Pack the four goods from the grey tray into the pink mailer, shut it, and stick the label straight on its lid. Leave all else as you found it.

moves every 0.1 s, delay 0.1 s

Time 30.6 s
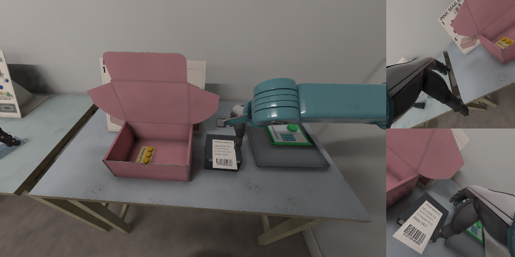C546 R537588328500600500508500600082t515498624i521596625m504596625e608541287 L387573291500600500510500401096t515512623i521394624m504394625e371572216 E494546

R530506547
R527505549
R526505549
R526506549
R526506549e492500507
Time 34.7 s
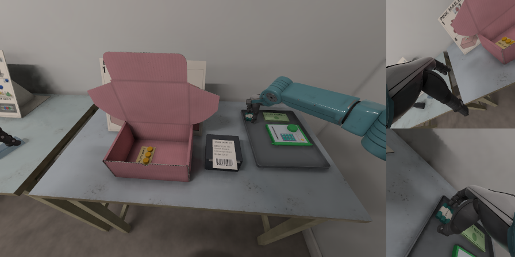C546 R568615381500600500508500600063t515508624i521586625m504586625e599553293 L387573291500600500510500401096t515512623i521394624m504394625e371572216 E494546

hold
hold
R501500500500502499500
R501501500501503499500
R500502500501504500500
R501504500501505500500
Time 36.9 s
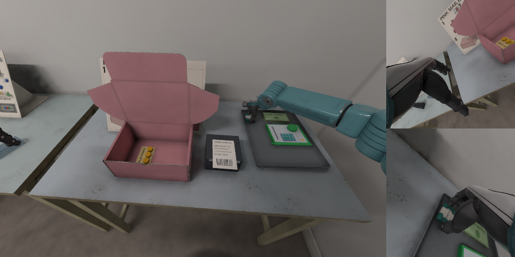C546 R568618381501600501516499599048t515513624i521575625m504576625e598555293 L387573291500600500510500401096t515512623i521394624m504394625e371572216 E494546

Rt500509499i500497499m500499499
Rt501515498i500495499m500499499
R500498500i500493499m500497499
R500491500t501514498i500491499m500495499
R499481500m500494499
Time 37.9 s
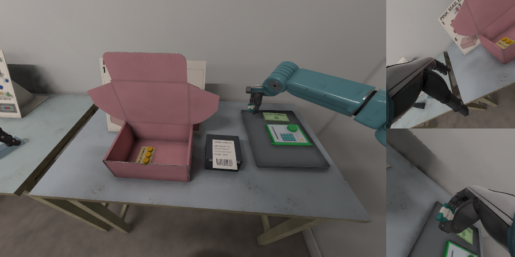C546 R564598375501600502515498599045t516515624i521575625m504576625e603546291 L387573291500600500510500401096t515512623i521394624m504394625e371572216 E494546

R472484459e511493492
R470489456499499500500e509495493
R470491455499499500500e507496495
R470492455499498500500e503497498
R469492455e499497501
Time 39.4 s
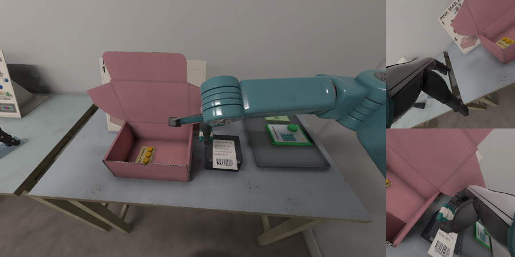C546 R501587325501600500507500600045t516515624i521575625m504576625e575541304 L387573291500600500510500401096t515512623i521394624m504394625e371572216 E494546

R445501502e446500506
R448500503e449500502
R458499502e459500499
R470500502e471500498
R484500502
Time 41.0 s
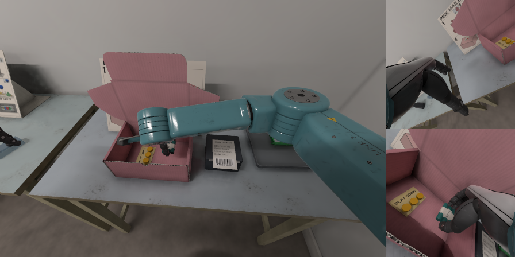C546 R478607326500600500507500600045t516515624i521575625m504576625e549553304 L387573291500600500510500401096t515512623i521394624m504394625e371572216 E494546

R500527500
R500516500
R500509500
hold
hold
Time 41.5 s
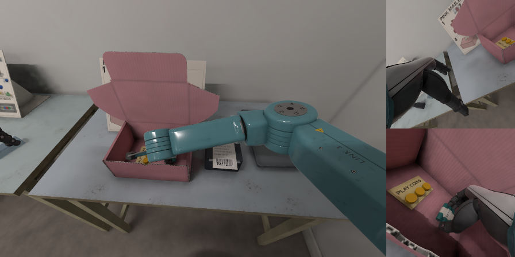C546 R478618326500600500507500600045t516515624i521575625m504576625e549558303 L387573291500600500510500401096t515512623i521394624m504394625e371572216 E494546

hold
R500500500t500507499i500495499m500497499
Rt500501500i500499500m500499500
Rt500499500i500501500m500501500
Rt500499500i500502500m500502500
Rt500498500i500503500m500503500
Rt500498500i500503500m500503500
Rt500496500i500505500m500505500
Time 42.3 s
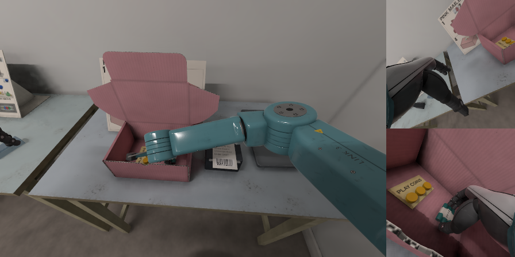C546 R478618326500600500507500600052t515512624i521579625m504579625e549558303 L387573291500600500510500401096t515512623i521394624m504394625e371572216 E494546

Rt500498500
hold
Rt500501500
hold
R500499500
R500493500
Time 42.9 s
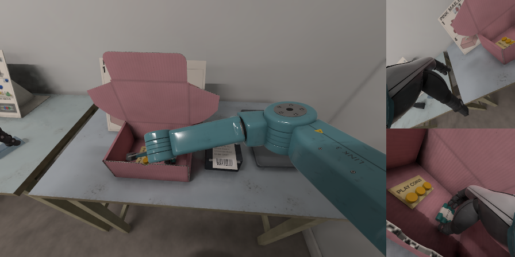C546 R478618326500600500507500600057t515511624i521582625m504583625e549558303 L387573291500600500510500401096t515512623i521394624m504394625e371572216 E494546

R500483500
R500469500
R500455500e503475504
R502447500e504469505
R505445500500500500500e506469504
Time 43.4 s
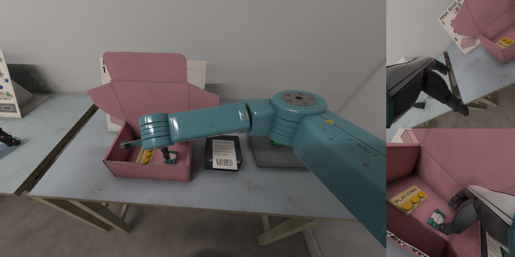C546 R479597326500600500507500600057t515511624i521582625m504583625e550548305 L387573291500600500510500401096t515512623i521394624m504394625e371572216 E494546

R515453499500501500500e514475503
R529464498500502500500e526479502
R542479497500504500500e539478501
R551493498500506500500e545485498
R555502498499506499500e549495495
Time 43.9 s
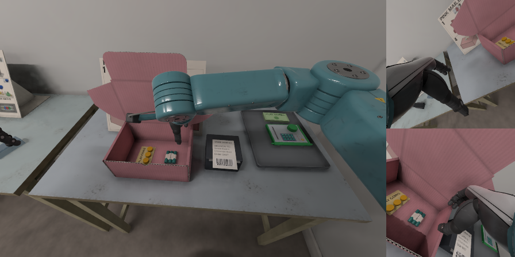C546 R495584325499600501512499599057t515511624i521582625m504583625e566537305 L387573291500600500510500401096t515512623i521394624m504394625e371572216 E494546

R557505499499506499500e551502491
R557506502500507500500e551503487
R556506505500507500500
R555505508499506499500
R555504512499506499500
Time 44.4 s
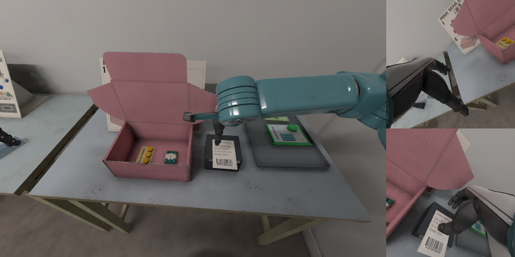C546 R525587326499600501523500597057t515511624i521582625m504583625e593538297 L387573291500600500510500401096t515512623i521394624m504394625e371572216 E494546

R554504516500507499500
R553503519500507500500e539499473
R552503522500506500500e534500473
R552502523500506500500e529504474
R552502523500507500500
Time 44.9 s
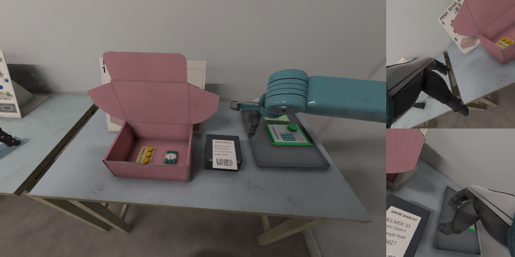C546 R556588338499600500536500593057t515511624i521582625m504583625e612539283 L387573291500600500510500401096t515512623i521394624m504394625e371572216 E494546

R552502523500507499500
R551502523500506499500
R551502523501506500500
R552502523501506500500
R552503522501507500500e509498487
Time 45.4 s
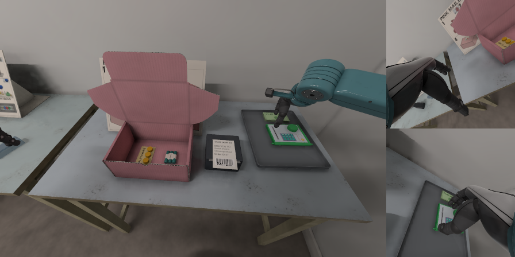C546 R583590350499600500546500589057t515511624i521582625m504583625e621541273 L387573291500600500510500401096t515512623i521394624m504394625e371572216 E494546

R551503522500506500500
R551503522500505500500
R546511520501504499500
R536521516501502499500
R522526510
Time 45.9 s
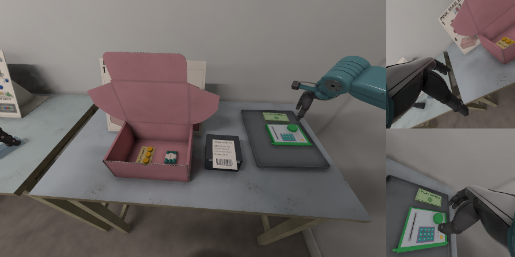C546 R606596360500600500552500585057t515511624i521582625m504583625e622542271 L387573291500600500510500401096t515512623i521394624m504394625e371572216 E494546

R509525505
R502517501
R500508500
hold
hold
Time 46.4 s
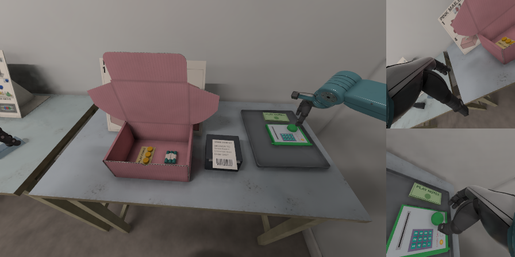C546 R608602360500600500552500585057t515511624i521582625m504583625e622545271 L387573291500600500510500401096t515512623i521394624m504394625e371572216 E494546

hold
R499505500t500503500i500499500m500499500
R499512500t500507500i500496500m500498500
R500519501t500502500i500499500m500499500
R500523501t500506500i500495500m500497500
R500522500500501500500t500498500i499500500m500499500e497504504
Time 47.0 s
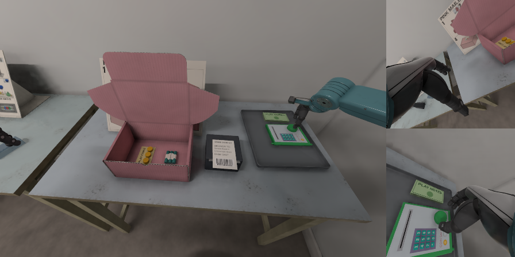C546 R608611361500600500552500585048t515517624i521579625m504580625e621547272 L387573291500600500510500401096t515512623i521394624m504394625e371572216 E494546

R499518500i500501500
R499510501i500502500
R500507499
hold
hold
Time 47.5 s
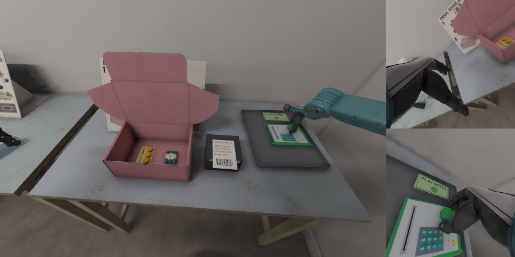C546 R607615361500600500553500585052t515514624i521580625m504580625e620548273 L387573291500600500510500401096t515512623i521394624m504394625e371572216 E494546

hold
Rt500505500i500495500m500495500
hold
Ri500495500m500495500
Rt500504500i500495500m500495500
Rt500504500i500495500m500495500
Ri500495500m500495500
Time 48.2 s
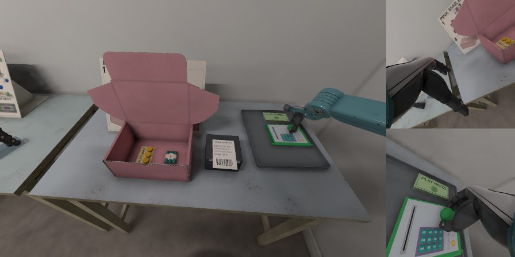C546 R607615361500600500553500585039t516519624i521573625m504573625e621548273 L387573291500600500510500401096t515512623i521394624m504394625e371572216 E494546

Rt499504500i500495500m500495500
Rt500502500i500498500m500499500
Rt500508499i500496499m500498499
Rt501515497i500492498m500497498
Rt501516496i500491497m500495498
Rt501517496i499489497m500494498
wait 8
R500498501
R500495501
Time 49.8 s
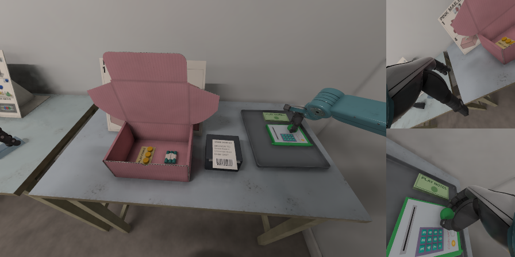C546 R607615361500600500553500585033t515522624i521569625m503571625e620548273 L387573291500600500510500401096t515512623i521394624m504394625e371572216 E494546

R500490500
R500484500
R500482500
R500484500
R500489500
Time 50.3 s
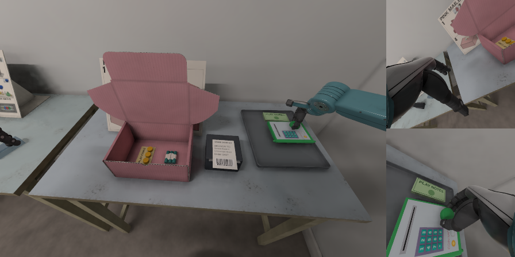C546 R607608361500600500553500585033t515522624i521569625m503570625e621546272 L387573291500600500510500401096t515512623i521394624m504394625e371572216 E494546

hold
hold
hold
R499495499
R496489498
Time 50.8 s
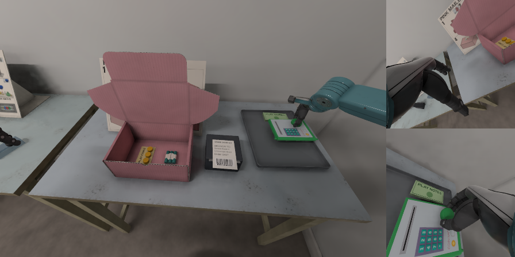C546 R607605360500600500553500585033t515522624i521569625m503570625e621545272 L387573291500600500510500401096t515512623i521394624m504394625e371572216 E494546

R486483493
R474481488
R464482483
R458485481e497494505
R456487480499499500500e495494508
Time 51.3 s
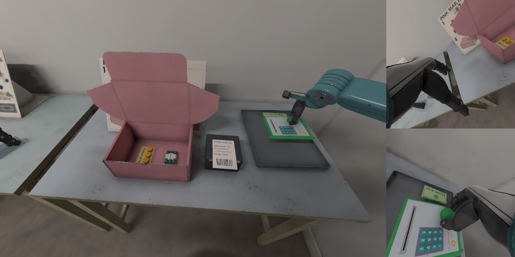C546 R591596353500600501553499585033t515522624i521569625m503570625e622543272 L387573291500600500510500401096t515512623i521394624m504394625e371572216 E494546

R456488480e493495510
R455488480e491496512
R455488480e489496515
R455488479
R455488480499499501500
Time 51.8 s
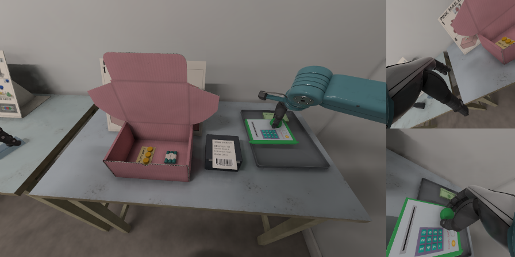C546 R567590342500600500552500585033t515522624i521569625m503570625e617541279 L387573291500600500510500401096t515512623i521394624m504394625e371572216 E494546

R455487480
R456487479
R456488480e472493524
R455488480499499500500e469490524
R454488481e465482524
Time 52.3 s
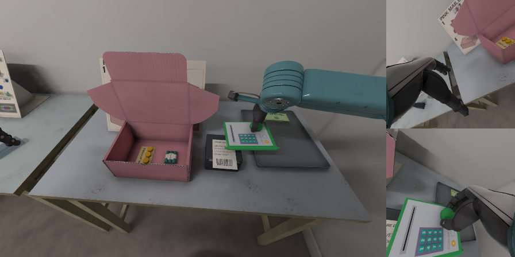C546 R544584332500600500551500586033t515522624i521569625m503570625e604539291 L387573291500600500510500401096t515512623i521394624m504394625e371572216 E494546

R454489483e461472522
R453492488e457465519
R452494493500499500500e454464515
R451497498e449469512
R450499502e450481510
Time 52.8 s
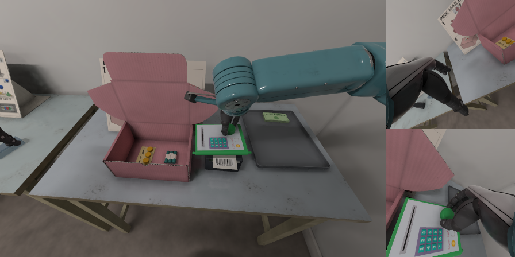C546 R521581327500600500550500587033t515522624i521569625m503570625e580522300 L387573291500600500510500401096t515512623i521394624m504394625e371572216 E494546

R450500505e451495509
R450500505e452502507
R450501505e452502503
R450500505
R450499503
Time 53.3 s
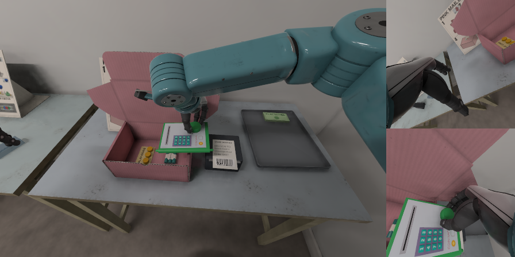C546 R494581330500600500550500586033t515522624i521569625m503570625e553522303 L387573291500600500510500401096t515512623i521394624m504394625e371573216 E494546

R452501503
R461500503
R472499502
R486499501
hold
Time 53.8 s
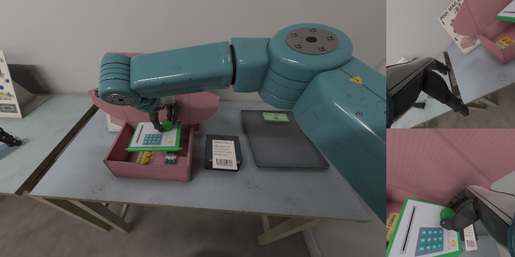C546 R476582331500600500550500586033t515522624i521569625m503570625e536525300 L387574291500600500510500401096t515512623i521394624m504394625e371573216 E494546

hold
R500500500
R500501500e501506502
R500509500e502512503
R500519501e502521504
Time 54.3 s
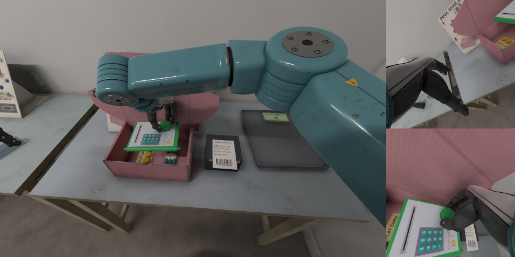C546 R476583331500600500550500587033t515522624i521569625m503570625e536527301 L387573291500600500510500401096t515512623i521394624m504394625e371572216 E494546

R500531501e501530504
R500541500e501536503
R500546500500499501500e501539502
R500544500e500538499
R501535500500500500500e500532497
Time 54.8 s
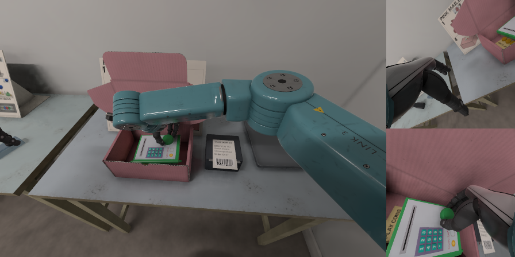C546 R476605331500600500549500587033t515522624i521569625m503570625e536545302 L387573291500600500510500401096t515512623i521394624m504394625e371573216 E494546

R500525499e499525497
R500516499e500516498
R500508500
R500502500
hold
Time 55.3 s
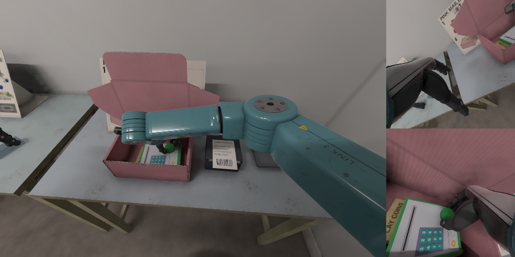C546 R476611331500600500550500587033t515522624i521569625m503570625e536553301 L387573291500600500510500401096t515512623i521394624m504394625e371572216 E494546

hold
hold
R500500500t500508499i500495499m501497500
Rt499500500i500499500m500499500
Rt500499500i500501500m500501500
Rt500499500i500502500m500502500
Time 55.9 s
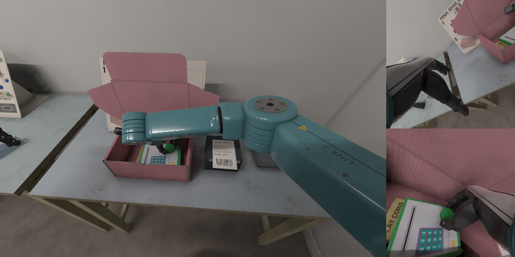C546 R476611331500600500549500587036t515520625i521571625m503571625e536553301 L387573291500600500510500401096t515512623i521394624m504394625e371572216 E494546

Rt500499500i500502500m500503500
Rt500498500i500503500m500503500
Rt500492500i500509500m500508500
Rt500487500i500514500m500513500
Rt500487500i500514500m500513500
hold
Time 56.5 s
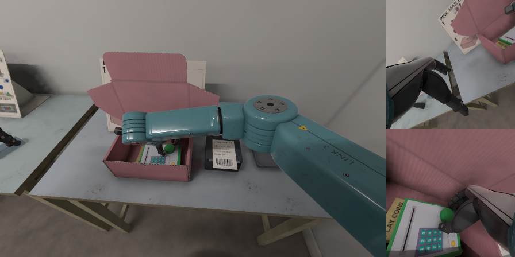C546 R476611331500600500549500587065t515507625i521587625m503587625e536553301 L387573291500600500510500401096t515512623i521394624m504394625e371572216 E494546

Rt500495500m501504500
Rt500497500
Rt500497499
R500499500
R500495500
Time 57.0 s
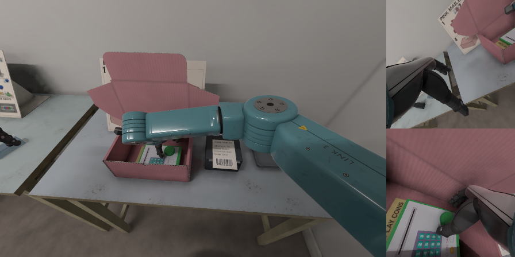C546 R476611331500600500549500587071t515503624i521589625m504589625e536553301 L387573291500600500510500401096t515512623i521394624m504394625e371572216 E494546

R500489499t500501500
R500477497
R500461494
R504451491e505468505
R511450489e511460505
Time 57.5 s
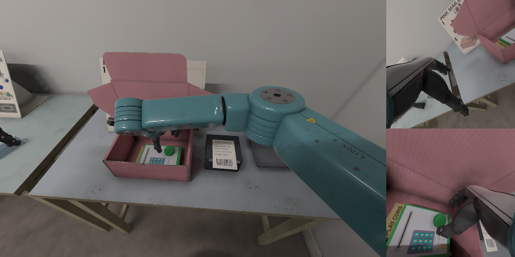C546 R478593328499600500549500587070t515504624i521589625m504589625e537544302 L387573291500600500510500401096t515512623i521394624m504394625e371572216 E494546

R524460490e522457505
R539475491e538460505
R551491493e547463503
R556500495e552467499
R558504496499498499500e554478496
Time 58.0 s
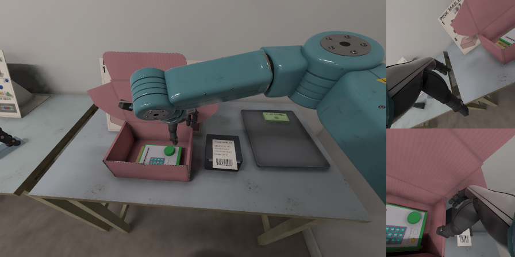C546 R500585324499600501549500587070t515504624i521589625m504589625e557524304 L387573291500600500510500401096t515512623i521394624m504394625e371572216 E494546

R558505497499496499500e559491494
R558506499499495500500e561498490
R557506503499494500500e560502485
R555505508500494499500e560502480
R554505515500494499500e557507476
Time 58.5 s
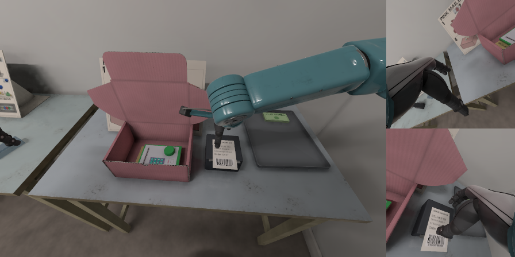C546 R527587325499600500540500591070t515504624i521589625m504589625e589523297 L387573291500600500510500401096t515512623i521394624m504394625e371573216 E494546

R551505523500494500500e552514474
R548506530500494500500e545515474
R545505535500494499500e534512477
R543504537500494499500e527508479
R543504537500493500500e523507480
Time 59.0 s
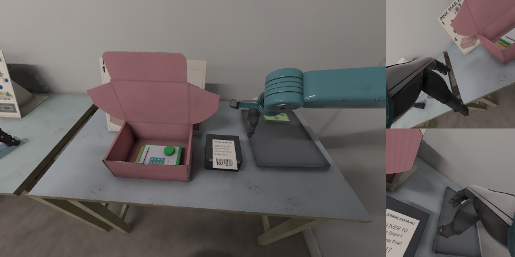C546 R555590343500600499529501596070t515504624i521589625m504589625e610528284 L387573291500600500510500401096t515512623i521394624m504394625e371572216 E494546

R544505537500493500500e517506484
R544505537501494500500
R543504537501494500500
R543504537501494500500
R543505537501493500500
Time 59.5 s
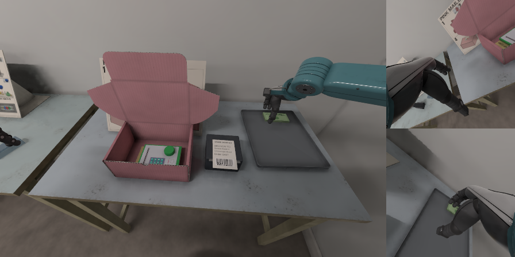C546 R576592360500600499518501598070t515504624i521589625m504589625e616532279 L387573291500600500510500401096t515512623i521394624m504394625e371572216 E494546

R542505538501494500500
R542506537500495500500e491505510
R537513533501496500500e488506513
R530523526
R519528517
